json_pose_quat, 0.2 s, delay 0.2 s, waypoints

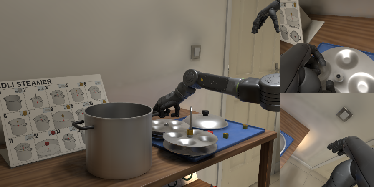R 435 41 459, 0 0 -100, 100 0 0, 96, tips 15 -12 123, 21 106 124, 4 106 125, -13 107 122, -28 104 102. L 581 551 86, 24 -24 -94, -70 -71 0, 20, tips 17 -23 106, 17 -71 108, 6 -44 74, -10 -40 66, -21 -39 59. Base. Camera -234 1372 403, 76 -63 -18, -64 -77 0
{"right": {"position": [0.435, 0.041, 0.459], "rotation": [0.000, 0.708, 0.707, -0.002], "gripper": 0.096, "thumb": [0.015, -0.012, 0.123], "index": [0.021, 0.106, 0.124], "middle": [0.004, 0.106, 0.125], "ring": [-0.013, 0.107, 0.122], "little": [-0.028, 0.104, 0.102]}, "left": {"position": [0.581, 0.551, 0.086], "rotation": [0.066, 0.911, -0.375, 0.160], "gripper": 0.020, "thumb": [0.017, -0.023, 0.106], "index": [0.017, -0.071, 0.108], "middle": [0.006, -0.044, 0.074], "ring": [-0.010, -0.040, 0.066], "little": [-0.021, -0.039, 0.059]}, "base": [0.000, 0.000, 0.000]}

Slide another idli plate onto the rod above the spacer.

{"right": {"rotation": [0.000, 0.708, 0.706, 0.000]}, "left": {"position": [0.586, 0.545, 0.073], "rotation": [0.065, 0.912, -0.372, 0.159], "gripper": 0.019, "middle": [0.006, -0.044, 0.073]}}
